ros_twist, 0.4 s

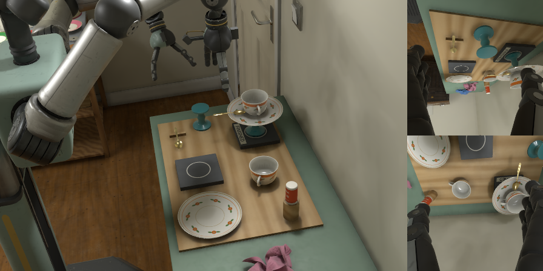R 560 6 380, 0 0 -100, 0 100 0, 126, tips 0 -75 145, 23 74 147, 0 74 147, -23 74 147. L 453 384 197, 19 -53 -83, 98 14 13, 126, tips 0 76 145, 23 -74 147, 0 -74 147, -23 -74 147. Base. Camera 350 -1281 1153, 9 79 -61, 98 -17 -8

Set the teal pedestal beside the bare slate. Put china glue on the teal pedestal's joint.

right_twist: {linear: {x: 0.000, y: 0.000, z: 0.000}, angular: {x: 0.00, y: 0.00, z: 0.00}}
right_gripper: {position: 0.126}
right_thumb: {thumb_x: 0.000, thumb_y: 0.000, thumb_z: 0.000}
right_index: {index_x: 0.000, index_y: 0.000, index_z: 0.000}
right_middle: {middle_x: 0.000, middle_y: 0.000, middle_z: 0.000}
right_ring: {ring_x: 0.000, ring_y: 0.000, ring_z: 0.000}
left_twist: {linear: {x: 0.023, y: -0.132, z: -0.019}, angular: {x: -0.28, y: 0.22, z: 0.21}}
left_gripper: {position: 0.126}
left_thumb: {thumb_x: 0.000, thumb_y: 0.000, thumb_z: 0.000}
left_index: {index_x: 0.000, index_y: 0.000, index_z: 0.000}
left_middle: {middle_x: 0.000, middle_y: 0.000, middle_z: 0.000}
left_ring: {ring_x: 0.000, ring_y: 0.000, ring_z: 0.000}
cmd_vel: {linear: {x: 0.000, y: 0.000}, angular: {z: 0.000}}
